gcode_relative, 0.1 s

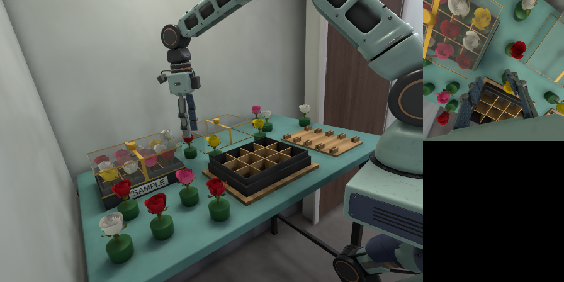R 578 178 146, 0 1 -100, 58 -82 -1, 64. Base. Camera -42 590 371, 73 -58 -35, -66 -75 -12

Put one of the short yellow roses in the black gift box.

G4 P0
